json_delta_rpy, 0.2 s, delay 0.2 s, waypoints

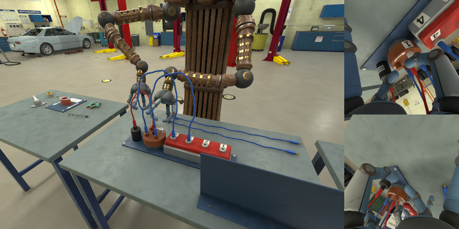R 574 -269 106, 50 14 -86, -33 94 -4, 27, tips 0 -23 163, 146 0 157, 0 23 163, -145 0 159. L 667 -76 118, 62 0 -79, 1 100 0, 27, tips 0 23 163, 143 0 160, 0 -23 163, -153 0 150. Base. Camera 1316 283 592, -79 -34 -51, -39 92 -2

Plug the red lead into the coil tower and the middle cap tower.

{"right": {"position": {"x": -17.7, "y": 44.7, "z": -9.5}, "rotation": {"roll": -0.8, "pitch": 3.2, "yaw": 14.9}, "grip": 0.13, "thumb": {"thumb_x": 0.0, "thumb_y": 0.2, "thumb_z": 0.7}, "index": {"index_x": 1.0, "index_y": 0.0, "index_z": -0.8}, "middle": {"middle_x": 0.2, "middle_y": 0.6, "middle_z": -0.6}, "ring": {"ring_x": -2.7, "ring_y": 0.0, "ring_z": -2.7}}, "left": {"position": {"x": -97.3, "y": 30.8, "z": -11.9}, "rotation": {"roll": 0.4, "pitch": 7.2, "yaw": -4.1}, "grip": 0.13, "thumb": {"thumb_x": 0.0, "thumb_y": -0.2, "thumb_z": 0.0}, "index": {"index_x": 3.8, "index_y": 0.0, "index_z": -3.8}, "middle": {"middle_x": 0.1, "middle_y": -0.1, "middle_z": 0.2}, "ring": {"ring_x": 5.0, "ring_y": -0.6, "ring_z": 5.1}}, "base": {"forward": -0.3, "left": -0.2, "turn_left": 0.0}}
